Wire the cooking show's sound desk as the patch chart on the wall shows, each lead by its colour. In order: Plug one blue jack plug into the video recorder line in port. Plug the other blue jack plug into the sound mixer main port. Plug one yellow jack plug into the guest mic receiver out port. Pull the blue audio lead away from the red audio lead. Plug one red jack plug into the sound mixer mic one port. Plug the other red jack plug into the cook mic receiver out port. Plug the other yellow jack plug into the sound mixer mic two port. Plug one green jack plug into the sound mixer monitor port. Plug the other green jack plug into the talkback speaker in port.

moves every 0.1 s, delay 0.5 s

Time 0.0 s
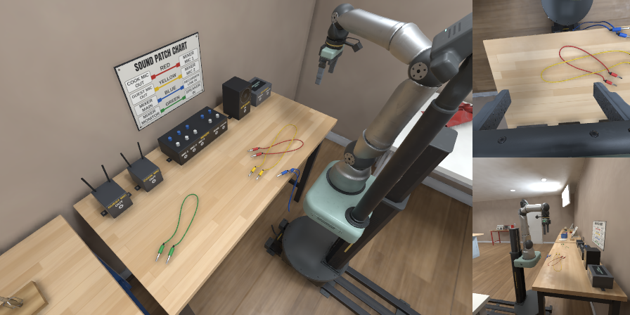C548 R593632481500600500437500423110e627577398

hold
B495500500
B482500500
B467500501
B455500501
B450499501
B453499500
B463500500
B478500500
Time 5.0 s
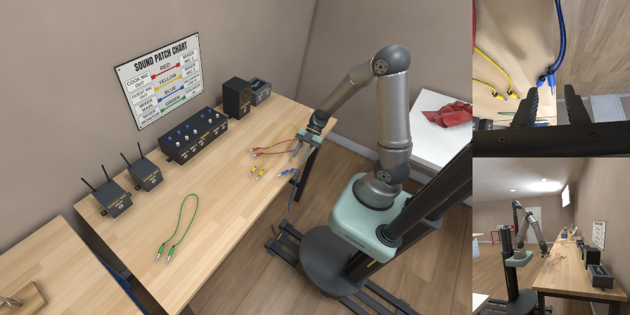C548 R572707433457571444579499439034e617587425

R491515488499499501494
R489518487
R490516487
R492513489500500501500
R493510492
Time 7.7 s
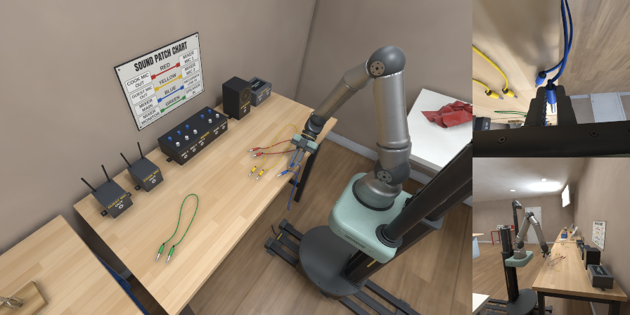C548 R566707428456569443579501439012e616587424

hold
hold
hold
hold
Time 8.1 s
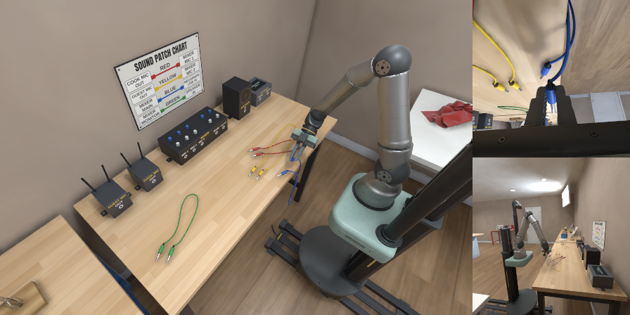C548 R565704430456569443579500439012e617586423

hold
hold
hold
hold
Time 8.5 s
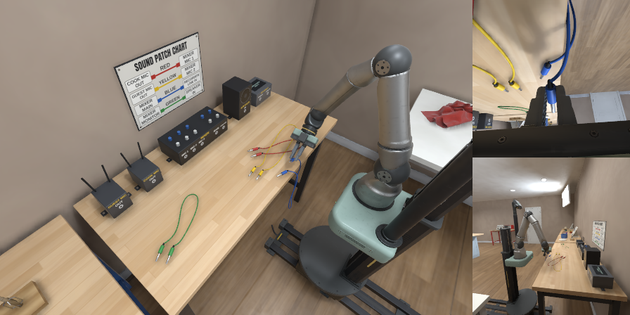C548 R565704430456569443579500439012e617586423

hold
hold
hold
hold
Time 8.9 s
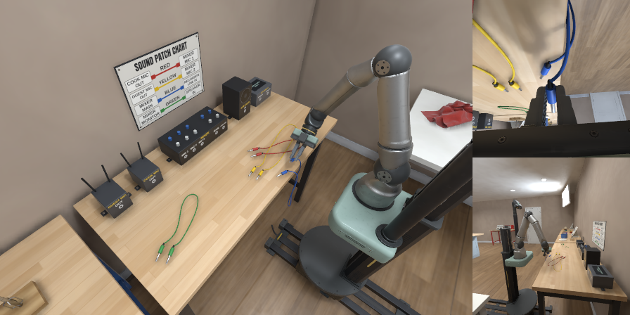C548 R565704430456569443579500439012e617586423

hold
R500499511501504499500
R500498524502508498500
R500497535504512497500
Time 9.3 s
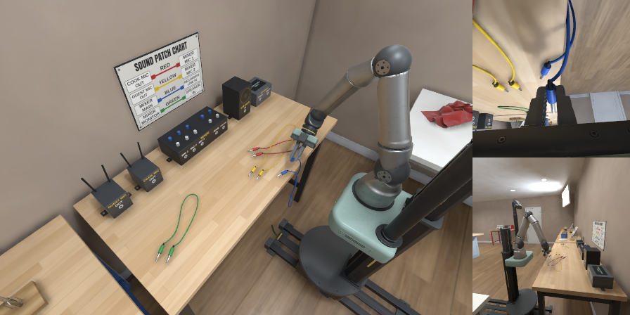C548 R565704430456569443579500439012e617586423

R500497543505515495500
R501496547505516495500
R501496549505516496500
R501496549506517496500
R502497548506517495500
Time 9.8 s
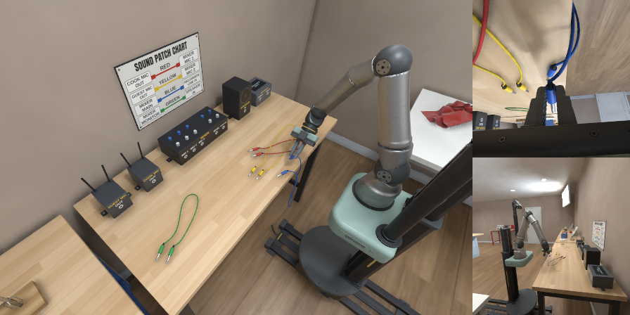C548 R565703437453571448574500433012e618586424

R502497548505516495500
R502498549505516495500
R502498548506517496500
R502497548506517496500
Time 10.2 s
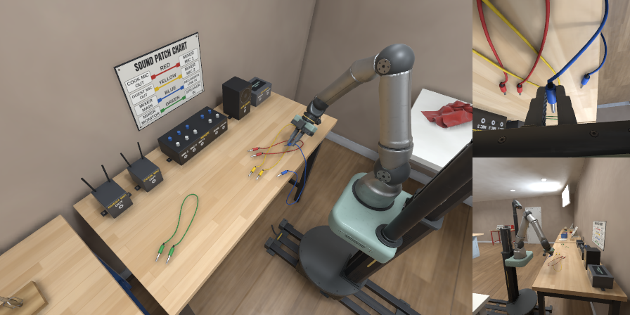C548 R565702458447578466555501417012e619586425

R503498548506517495500
R503499548506516495500e487508506
R503499548505516495500e484509508
R503499548505517496500e485510510
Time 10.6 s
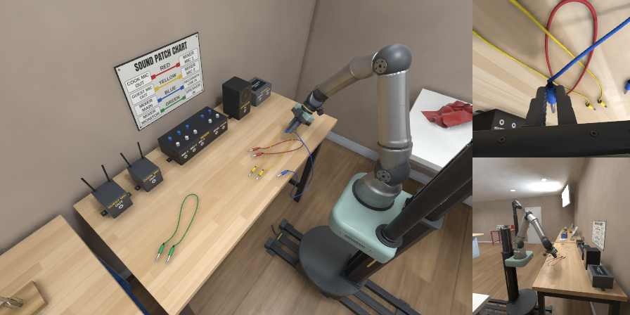C548 R566701480448584486533505406012e618588427

R504500548506517496500
R503501548506516495500
R503502548506516495500
R504503547506517495500
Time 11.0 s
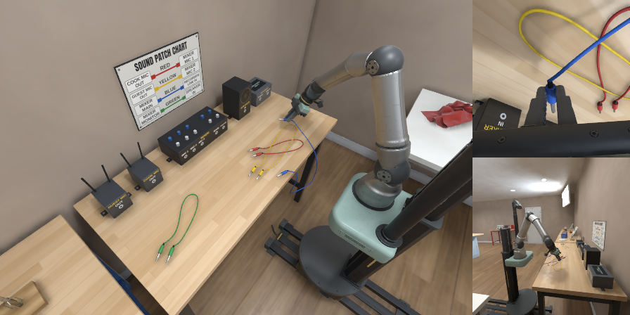C548 R567700501453588506509512401012e613591431

R505503547505517495500
R503503547505516496500
R502505545505516496500e471532513
R499507541505516496500
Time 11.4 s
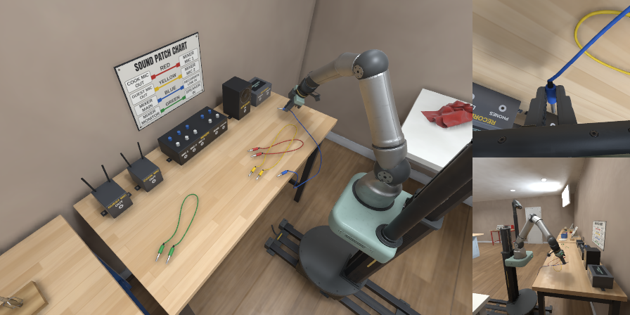C548 R568700523463590524485520403012e605598436

R492512534504515497500
R489517527502514498500
R487518519501511499500
R488515513501508500500
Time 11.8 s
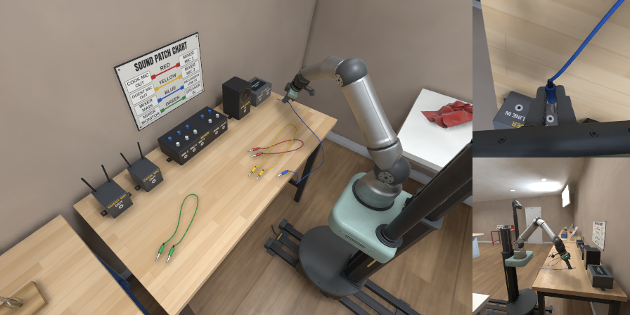C548 R570701544477589539463528412012e593610442

R493508506501505500500
R498503502
hold
hold
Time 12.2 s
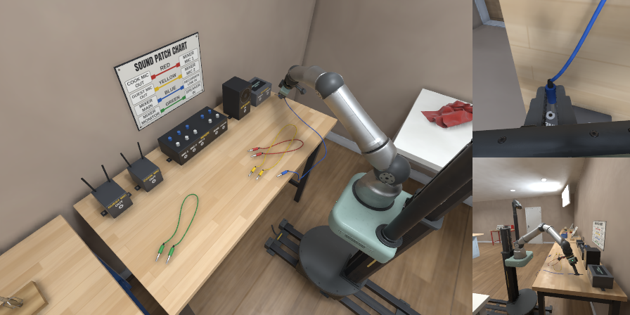C548 R566707558491588546445534423012e583626447

hold
hold
hold
hold
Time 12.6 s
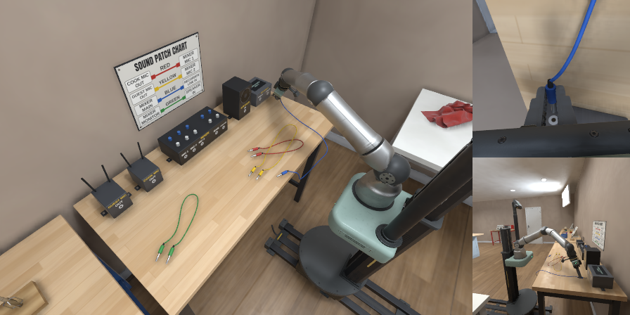C548 R564710560494588547441535427012e581630448

hold
R495500504
R491500509499499501500
R491501510
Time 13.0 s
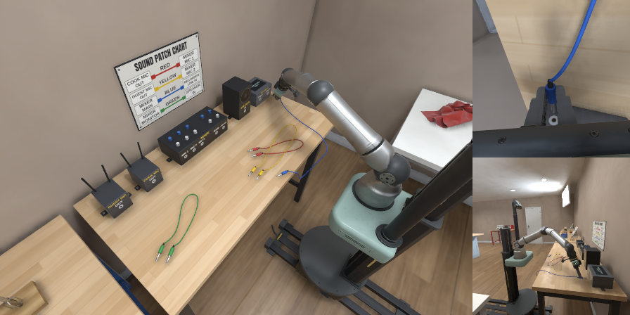C548 R564710560494588547441535427012e581630448

R492500509
R491500507
R492500507
R493500507
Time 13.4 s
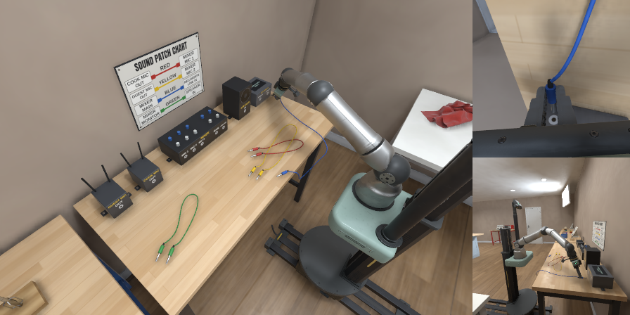C548 R562710562493588547441534427012e581632450

R490500508
R489500508
R488500509
R488500510
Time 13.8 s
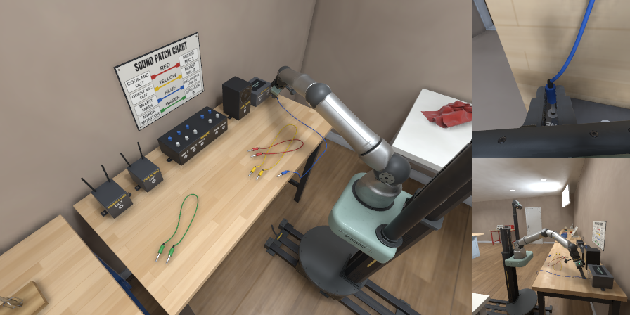C548 R558710565492588546441533426012e581635452

R486500511
R490500508
hold
hold
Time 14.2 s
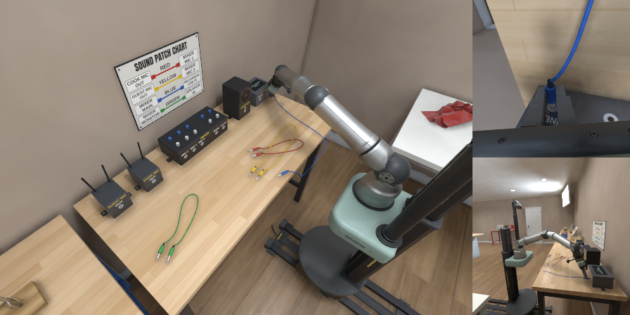C548 R555710568493589545441533426012e582642456

R497500502
R500500499
R501500499
hold
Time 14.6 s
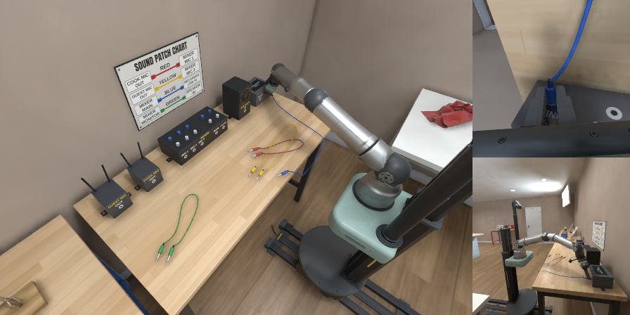C548 R553710570494589545441533426012e583645459

hold
R500500499500500500516
hold
hold
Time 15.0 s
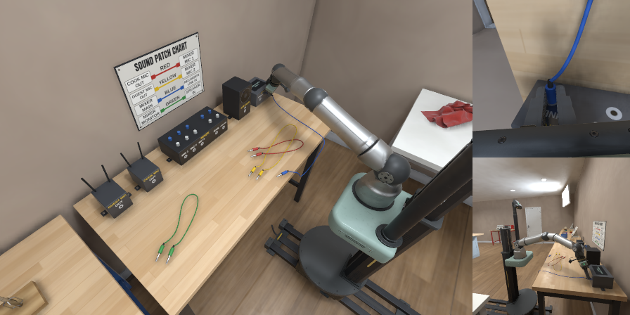C548 R553711570493588546441534426012e582643457

hold
R501494497
R502485492e495487489
R502477485500499500500
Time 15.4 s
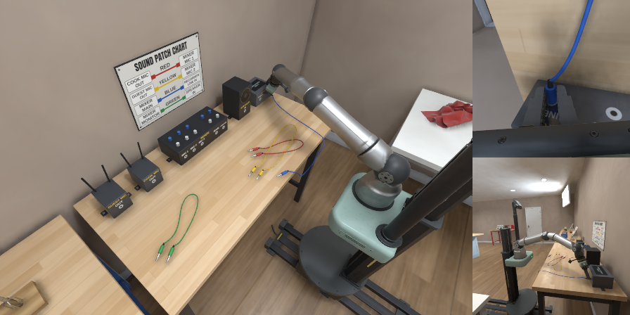C548 R553711570493588546441534427028e582643457

R502475478499498500500
R503478469499495501500
R502487459497491502500
R502494451496488502500
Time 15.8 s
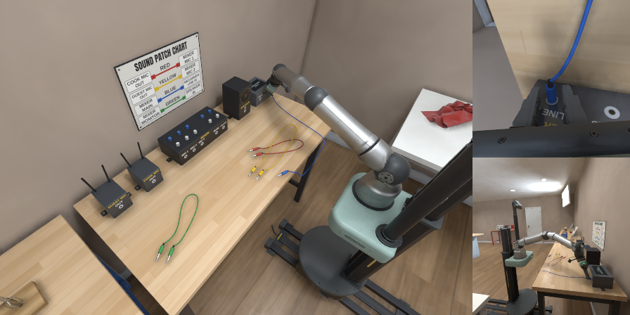C548 R553709569493588546441534426028e582642456

R502498448496486502500
R502500447496486502503
R502500447495486502500e518467475
R502500447495486502500e519470477
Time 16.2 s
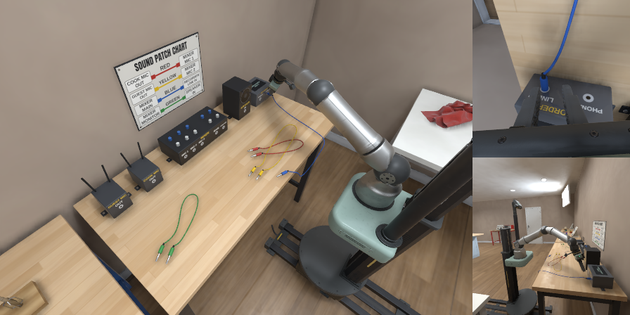C548 R554699554487589544447531421028e581623443

R502501447495486502500e523472480
R503501448496486502500
R503502447496486502500
R503502447495486502500
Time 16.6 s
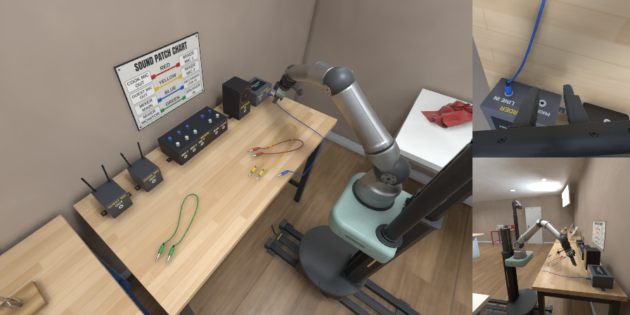C548 R556698531476591535464525410031e589605431

R503503447495486502500
R503504448495486502500
R503504447495486502500
R503505447495486502503
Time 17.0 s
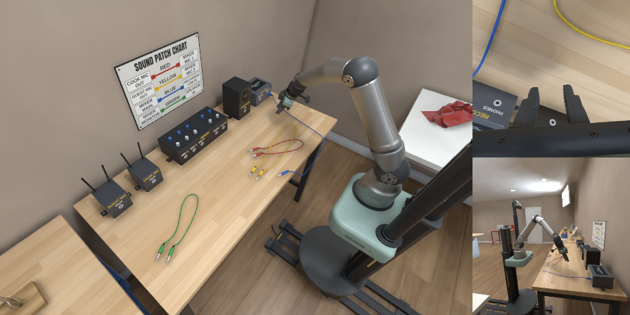C548 R557698510467591525482519404031e598596425

R503505447496486502500
R503505447496486502500
R503505447495487502500
R503506447495486502500
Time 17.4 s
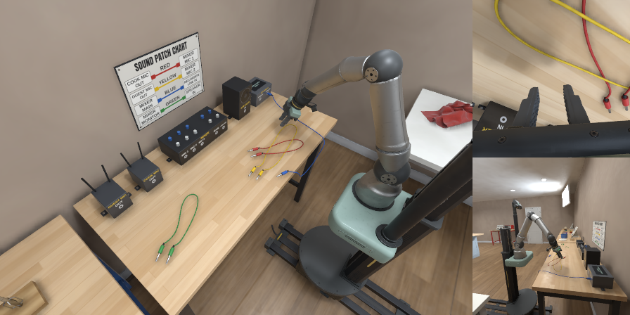C548 R559700486461591511502513401031e609588418

R504506447495486502500
R504506448496486502500
R504506450496487502500
R503505457496489502500
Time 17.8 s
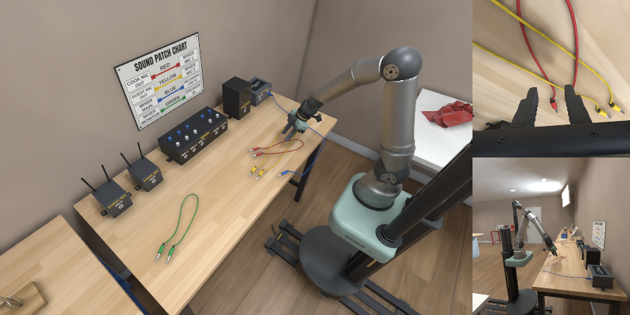C548 R561702459457590495526506404034e618582411

R502503468497491502500
R502502480498495501500
R501501492499498500500
hold
